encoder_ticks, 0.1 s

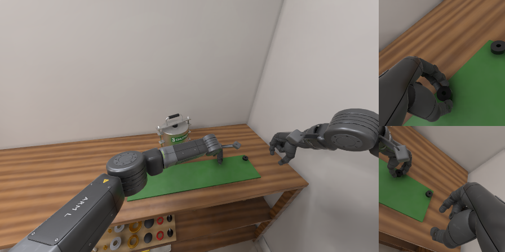R joints -33 104 46 122 80 -62 43, 440 -329 202, 0 0 -100, 100 9 0, 17, tips 15 25 124, 15 71 126, 6 43 75, -10 40 66, -21 39 59. L joints 81 -6 -90 56 52 -53 67, 589 -173 25, -5 -24 -97, -98 20 0, 23, tips 15 -27 124, 23 -65 125, 6 -66 125, -10 -40 62, -21 -40 55. Torso joints 263. Base. Head -1 29. Camera 117 -4 552, 84 -1 -55, -1 -100 0
1669,3232,2577,3439,2955,1342,2532,17,15,25,124,15,71,126,6,43,75,-10,40,66,-21,39,59,2967,1980,1022,2691,2645,1449,2807,23,15,-27,124,23,-65,125,6,-66,125,-10,-40,62,-21,-40,55,263,0,0,2048,2042,2382

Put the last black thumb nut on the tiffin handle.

1669,3232,2577,3439,2955,1342,2532,17,15,25,124,15,70,125,7,43,75,-10,40,66,-21,39,59,2973,1982,1026,2697,2648,1441,2807,8,15,-32,123,23,-61,124,6,-63,124,-10,-40,59,-21,-40,54,263,0,0,2048,2042,2382
